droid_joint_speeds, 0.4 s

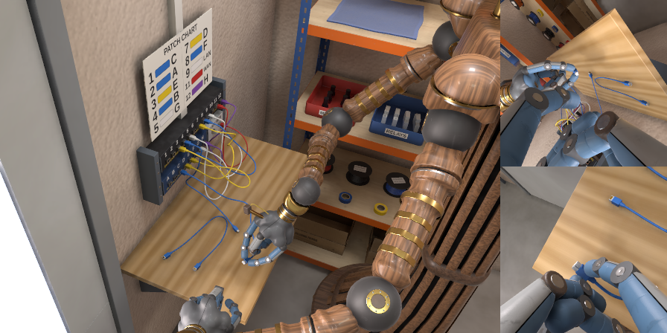R joints -11 42 -77 91 14 -76 -152, 504 387 112, 42 39 -82, -28 -80 -53, 0, tips 0 21 146, 14 0 181, 0 -24 105, -14 1 181. L joints 85 62 -85 57 -63 105 67, 510 609 192, 2 -86 -52, -2 52 -86, 0, tips 0 -33 116, 20 0 179, 0 8 148, -20 0 179. Torso joints 483. Base. Camera 266 1226 1254, 22 -72 -66, -94 -34 5

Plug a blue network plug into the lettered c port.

[-0.23, 0.22, -0.05, -0.45, 0.45, 0.09, -0.40, 1.00, 0.000, 0.000, 0.000, 0.000, 0.000, 0.000, 0.000, 0.000, 0.000, 0.000, 0.000, 0.000, 0.00, 0.00, 0.00, 0.00, 0.00, 0.00, 0.00, 1.00, 0.000, 0.000, 0.002, 0.000, 0.000, 0.000, 0.000, 0.000, 0.000, 0.000, 0.000, 0.000, 0.000, 0.000, 0.000, 0.000]
